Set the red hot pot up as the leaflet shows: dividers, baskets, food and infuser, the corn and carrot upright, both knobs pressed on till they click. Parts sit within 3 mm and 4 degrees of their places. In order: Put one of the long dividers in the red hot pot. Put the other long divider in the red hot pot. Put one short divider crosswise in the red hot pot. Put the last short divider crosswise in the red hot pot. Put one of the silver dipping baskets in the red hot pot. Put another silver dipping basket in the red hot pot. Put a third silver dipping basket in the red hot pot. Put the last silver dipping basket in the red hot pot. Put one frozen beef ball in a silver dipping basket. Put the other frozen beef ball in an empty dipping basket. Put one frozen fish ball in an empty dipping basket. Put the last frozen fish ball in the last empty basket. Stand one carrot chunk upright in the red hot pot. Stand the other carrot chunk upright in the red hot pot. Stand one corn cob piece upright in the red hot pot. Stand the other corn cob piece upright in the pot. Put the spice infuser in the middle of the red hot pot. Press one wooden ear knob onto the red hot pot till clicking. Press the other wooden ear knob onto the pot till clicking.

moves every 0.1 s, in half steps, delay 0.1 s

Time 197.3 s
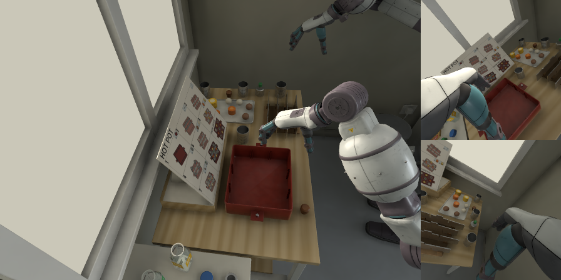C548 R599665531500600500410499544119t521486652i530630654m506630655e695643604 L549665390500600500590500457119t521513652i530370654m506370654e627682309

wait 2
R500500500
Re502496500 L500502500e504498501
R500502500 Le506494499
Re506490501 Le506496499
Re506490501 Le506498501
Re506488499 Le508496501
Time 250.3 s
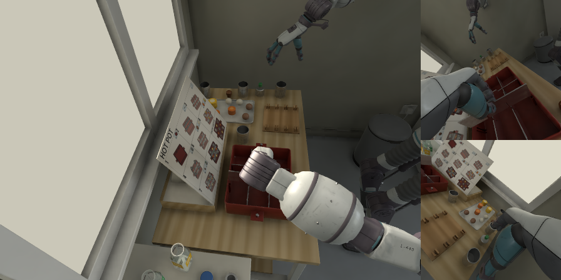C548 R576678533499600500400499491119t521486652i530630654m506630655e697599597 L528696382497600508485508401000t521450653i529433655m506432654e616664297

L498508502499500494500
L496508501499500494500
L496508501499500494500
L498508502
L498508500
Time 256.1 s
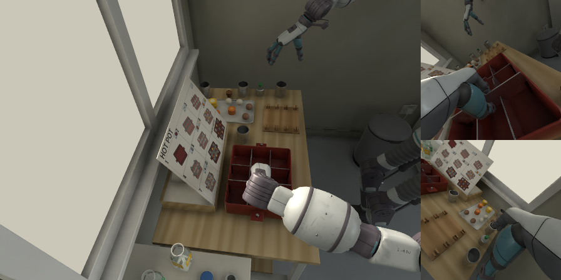C548 R576678533499600500400499491119t521486652i530630654m506630655e697599597 L527719382494599511487510401000t521451653i530433654m506432654e622672300

L500524500
L500510500
hold
hold
Rm500499500
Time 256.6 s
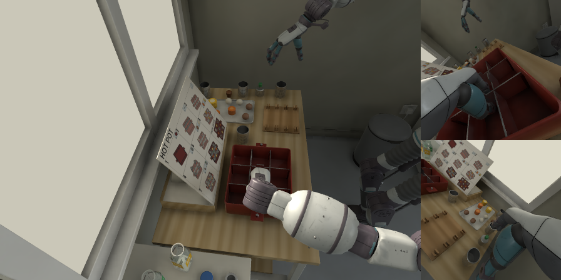C548 R576678533499600500400499491119t521486652i530630654m506630655e697599597 L527725382493599511487510401000t521451653i530433654m506432654e623673301

Ri497500500m500482500 L500500500
Ri494500500m500450485
Ri493500499m502434457
Rm503450443
Rm503478458
Ri499500500
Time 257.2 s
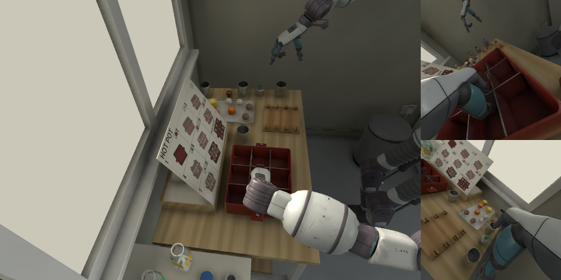C548 R576678533499600500400499491088t521486652i523629653m508560612e697599597 L527725382493599511487510401000t521451653i530433654m506432654e623673301

Rm500499495
hold
hold
hold
R498494500500492500500t500501500i500492502 Lt504486495i499511496
R496490499500482500500t500505501i500489502 Lt501495498i499504498m500502499
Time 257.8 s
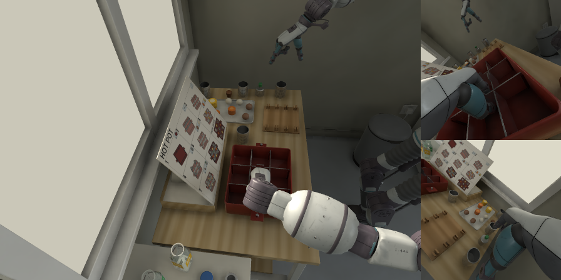C548 R576678533499600500401499490085t521486652i522629653m508555593e697599597 L527725382493599511487510401000t521451653i530433654m506432654e623673301

R496492499500474500500t500508501i500488501 Lt500501500i500499500m500499500
R498498500498472500500t500509501i500489500
R498498500498468500500t500510501i500490500 Lm500499500
R498498502500468500500t500510500i500490500 L500494500t500501500i500499500m500499500
R496502499500470500500t500511500i500495500 L500470500t500502500i500497500m500497500
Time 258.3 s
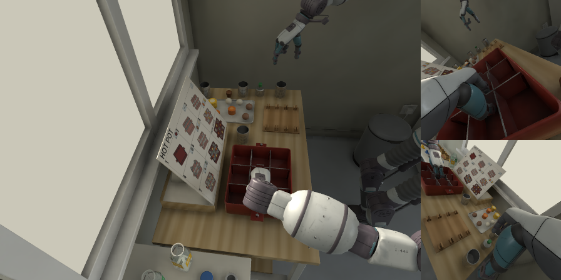C548 R575676533499600500406499466062t522499654i522609655m508555593e697599597 L527725382494599511487510401002t521453653i530431655m506430654e623673301

R496506499500470500500t500511500i500495500 L500438500t501506500i500494500m500495500
R498514498500466500500t499500500i500498500 L500410500t501505500i500495500m500496500
R498526500500464500500t500508500i500488500m500500498 L500396498m500499500
R498550500500470500500t500500499i500499500m500500499e472504499 L502388490t500501500
R498572500500478500500t500503500e470508499 L503390480t500502500i500499500m500499500
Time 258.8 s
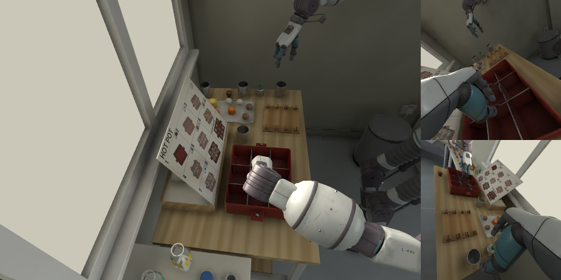C548 R574681533499600500420499440045t521511653i522598655m508555592e694600597 L527705382493599511487510401012t521458653i530426655m506426654e620668298

R498592500t500502500m500500501 L508400463t500505500i500495500m500495500
R500602500 L511410449500496498500t500508500i500492500m500492500
R500590498500500500500 L511438449501482496500t500510500i500490500m500490500
R500566500500500500500 L509464457499468496500t500511500i500490500m500489500
R500536500 L509478461499462496500t500508500i500492500
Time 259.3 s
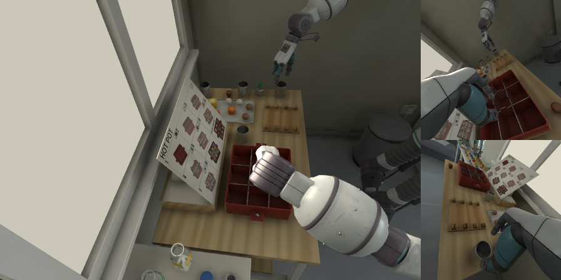C548 R574704533500600500425500434045t522513653i522602655m508555593e686604596 L530683371493599510496510401032t521468653i530416654m506416654e621658288

L509482459499460496500
L510486455499460496500
L511488449499460496500
R500500500 L511490445499460496500
L512494441498460498500
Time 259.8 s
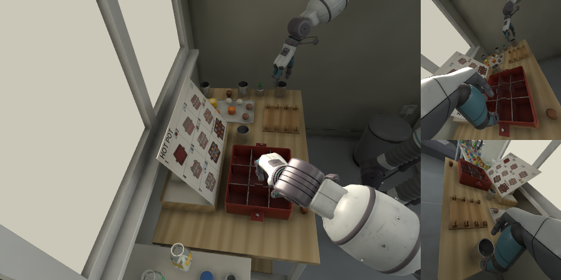C548 R574706533499600500425500434045t522513653i522602655m508555593e685606596 L532678359495600506532508406044t521474653i530410655m506410654e633651277

L513498437498460498500
L513500437498462498500e558448457
L514500442499462496500e553450462
L511500445497460495500e547460471
L510502451497460495500
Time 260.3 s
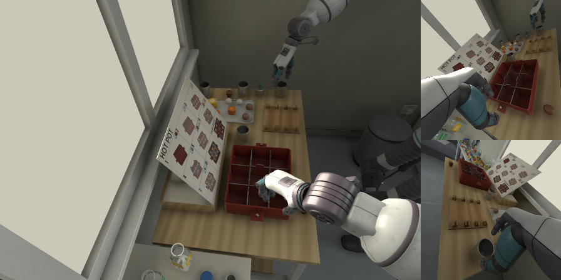C548 R574706533499600500425500434045t522513653i522602655m508555593e685606596 L535678343496600503564505423044t521474653i530410655m506410654e648639265

L507500457498462498500
L509504461498462498500
L508500463496462497500
L507500457497466495500
L509500449498472498500
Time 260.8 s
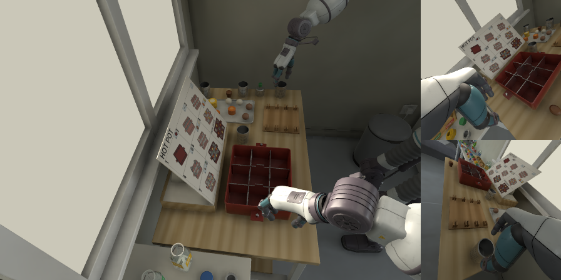C548 R574706533499600500425500434045t522513653i522602655m508555593e684606596 L537678332499600501586502450044t521474653i530410655m506410654e658636262

L512504443498484498500
L513504445498494500500
L508502463
hold
hold
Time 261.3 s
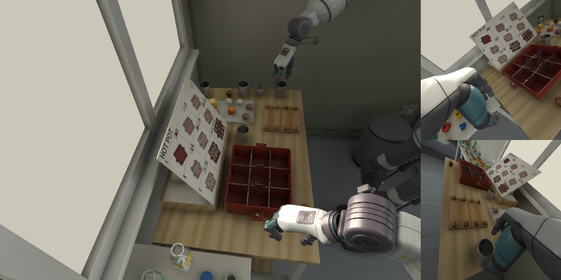C548 R574706533499600500425500434045t522513653i522602655m508555593e684606596 L540679320499600501591501459044t521474653i530410655m506410654e666640262

hold
hold
hold
R502512498
R504524499502498500500t500502500i500498500
R504530499t500505500i500495500
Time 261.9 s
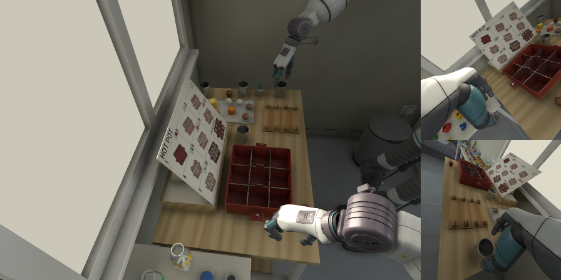C548 R574707533499600500425500434045t522513653i522603655m508555593e684606596 L540678320500600500591500459044t521474653i530410655m506410654e666639262

R500526500t500505500
R500516500t500504500i500495500
Rt500504500i500495500
Rt500504500i500495500
Rt500504500i500495500
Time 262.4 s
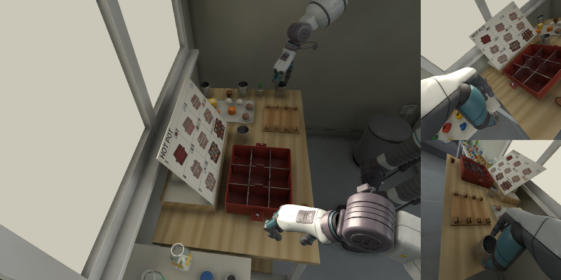C548 R574712533499600501425500433035t522519653i522596655m508555593e683608595 L540678320500600500591500459044t521474653i530410655m506410654e666639262

Rt500501500i500498500
Rt500507499i500493499m500500497
Rt500512498i501488498m500499496
Rt501513498i502487498m500500496
R500496500t501515498i502485498m500500496
R498470498m500500496
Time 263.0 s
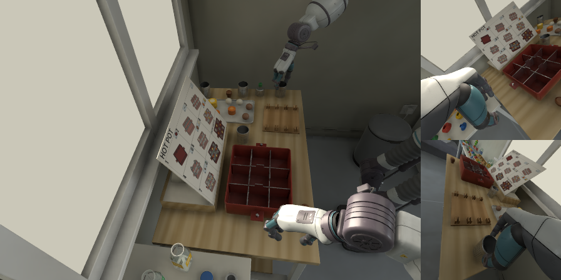C548 R574712532499600501425500433031t522522653i522593655m509554589e683608595 L540678320500600500591500459044t521474653i530410655m506410654e666639262

R495440493m500500496
R488418476m500500496
R479412456
R466424435m500500496e462488498
R457444420
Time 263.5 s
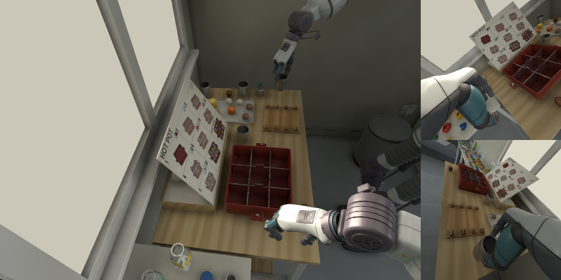C548 R571695526499600501425500434031t522522653i522593655m509554583e684605596 L540678320500600500591500459044t521474653i530410655m506410654e666639262

R451468407
R448480402m500501498
R448492402
R450496402e404514470 L500500500
R450500400e401512463
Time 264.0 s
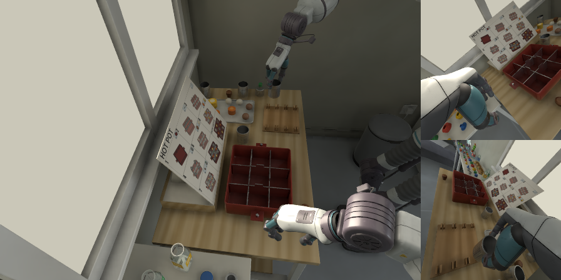C548 R558689502500600501425500434032t522522653i522593655m509555579e663607592 L540678320500600500591500459044t521474653i530410655m506410654e666639262

R448498400e403516459
R450502400e404520453
R450502400e407520450
R450498402e410518444
R450500400e413518441
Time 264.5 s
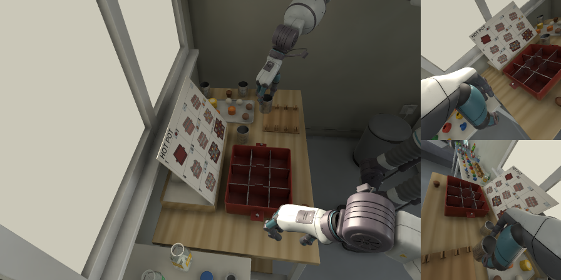C548 R544689476500600501425501434032t522522653i522593655m509555579e637611581 L540678320500600500591500459044t521474653i530410655m506410654e666639262

R448498400e414516435
R448500400e416516431
R448498402e421516428
R450500402e426514425
R450500402e430512421
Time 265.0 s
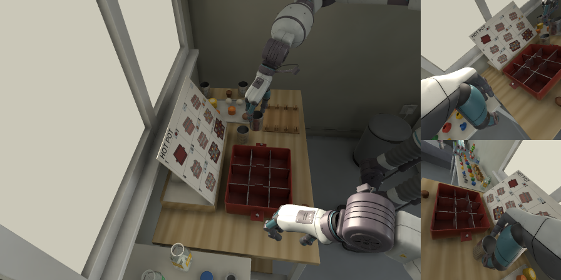C548 R530688450500600501425501434032t522522653i522593655m509555579e614615563 L540679320500600500591500459044t521474653i530410655m506410654e666639262

R450500400e433512416
R452502401e437512414
R451502405e441510415
R458502422e453508427
R469502442e469506444
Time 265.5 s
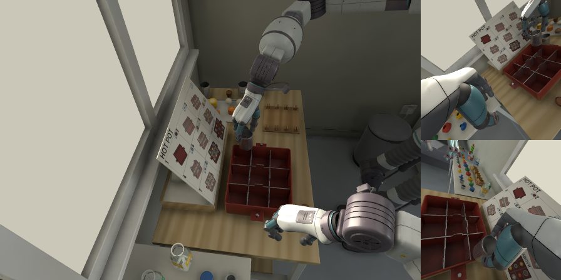C548 R517689425500600501425501434032t522522653i522593655m509555579e597618541 L540679320500600500591500459044t521474653i530410655m506410654e666639262

R485498469
R495498491
hold
hold
hold
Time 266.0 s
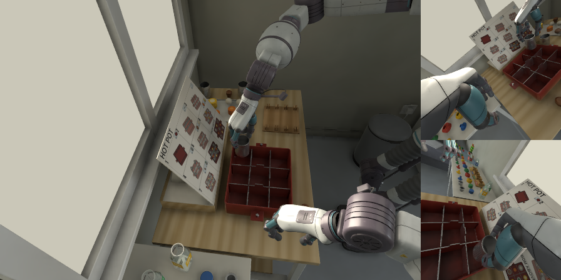C548 R514689419499600501425500434032t522522653i522593655m509555579e592618533 L540678320500600500591500459044t521474653i530410655m506410654e666639262

hold
R498516500
R496532501500502500500
R498552502
R500560502
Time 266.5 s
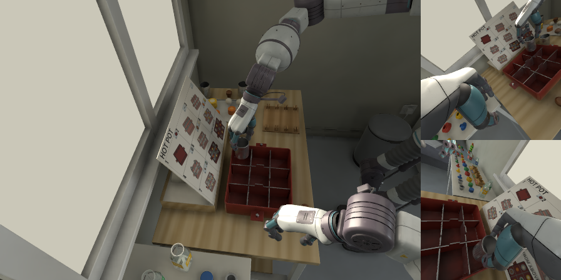C548 R514693419499600501425500434032t522522653i522593655m509555579e593620533 L540679320500600500591500459044t521474653i530410655m506410654e666639262

R502568500e506534491
R500566500500500502500e504530490
R500556498
R500542500t500511498i501489498
R500522500t500504500i500496500
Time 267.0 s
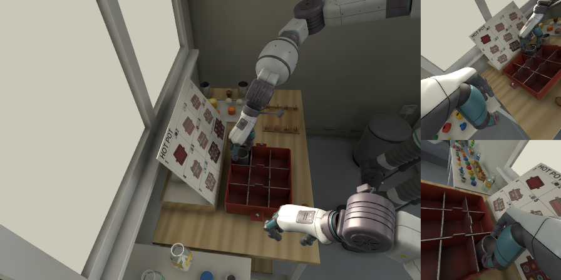C548 R514709419499600501425500434032t522522653i522593655m509555579e594629530 L540679320500600500591500459044t521474653i530410655m506410654e666639262

Rt500499500i500501500
R500502500 L500500500
Ri500501500
Rt500499500
Rt500497500i500503500
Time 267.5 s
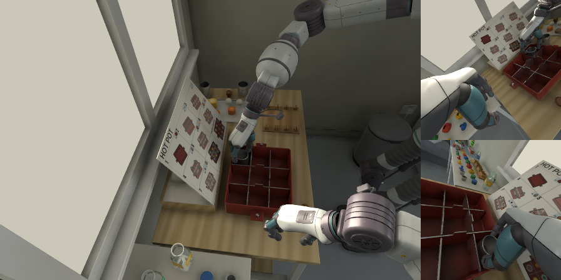C548 R514711419499600501425500434035t521520653i521595655m509555579e594631530 L540678320500600500591500459044t521474653i530410655m506410654e666639262

Rt500496500i500504500
Rm500500502
R500494500t500499500i500501500m500499507
R500474502t500501500m500500507
R500454510t500499500i500502500m500500508
R504454537t500497500i500504500m500500507e510468536
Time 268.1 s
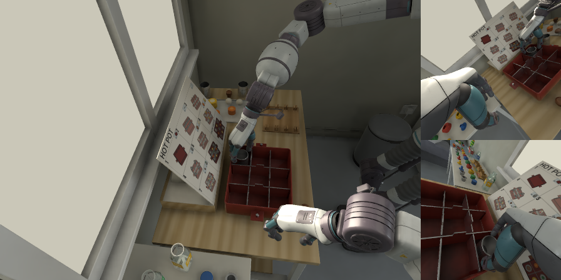C548 R514710419499600501425500434039t521517653i521598655m509555585e594630530 L540679320500600500591500459044t521474653i530410655m506410654e666639262

R507468568m500499506e523470557
R508484597e537476571
R508494609e546482577
R509500613e550484575
R509502613e551484571
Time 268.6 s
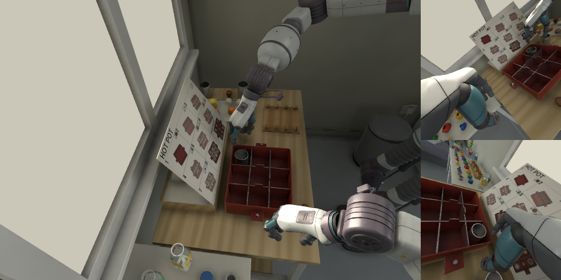C548 R515702438498600501425499434043t521514653i521602655m509554592e601623545 L540678320499600500591501459044t521474653i530410655m506410654e666639262

R509500613e551484568
R509500613e554484564
R509500613e555484560
R509500613e553484556
R510500611e554486552
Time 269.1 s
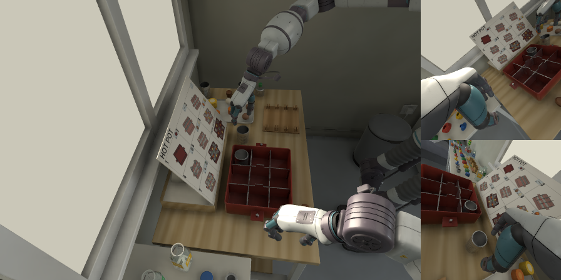C548 R518702467498600501425499434043t521514653i521602655m509554592e616619563 L540678320499600500591501459044t521474653i530410655m506410654e666639262

R510500611e555488548
R507498613e553488544
R509502613e552492539
R509500613e551494535
R509500613e549494533
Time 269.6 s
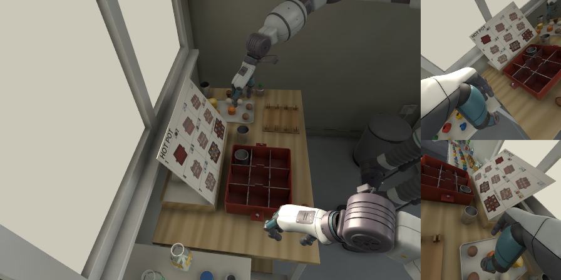C548 R521702497499600501425499434044t521514653i521602655m509554592e630616575 L540678320500600500591500459044t521474653i530410655m506410654e666639262

R509500613e548496528
R510502611e544500526
R508502611e541500521
R509510605e535502518
R506516582
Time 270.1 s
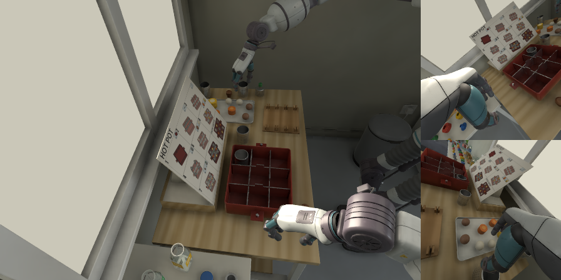C548 R524702526499600500425499434044t521514653i521602655m509554592e643616583 L540679320500600500591500459044t521474653i530410655m506410654e666639262

R505526554
R500518524
hold
hold
hold
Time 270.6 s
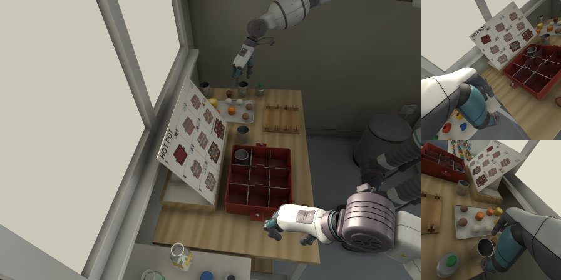C548 R525706539499600500425499434044t521514653i521602655m509554592e646617584 L540678320500600500591500459044t521474653i530410655m506410654e666639262

R502512498
R505526497500500498500t500503500i500499500
R502534498t500506500i500496500
R500528498
R500518498t500504500i500495500
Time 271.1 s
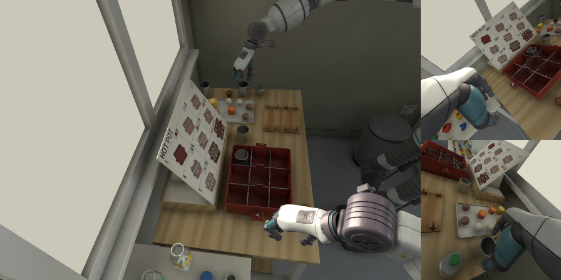C548 R525710539500600501425500434040t521517653i521601655m509554592e646619583 L540678320500600500591500459044t521474653i530410655m506410654e666639262

Rt500504500i500495500
Ri500495500
Rt500503500i500494500
Rt500501500i500497500
Rt501507499i501493499m500500498
Rt501512498i501488498m500499496
